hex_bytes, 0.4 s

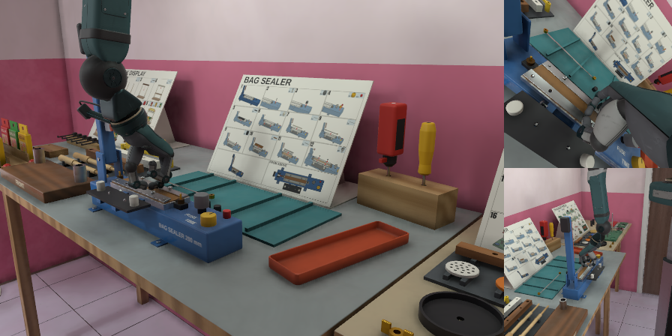R -201 267 805, -11 98 -14, 71 18 68, 0, tips 18 35 104, 20 54 107, 6 45 62. Base. Camera 1138, 0 26 96, 100 1 0

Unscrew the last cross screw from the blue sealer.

7F88147F75E37F680BFFF7F481982A7F78068218007F389B800800800
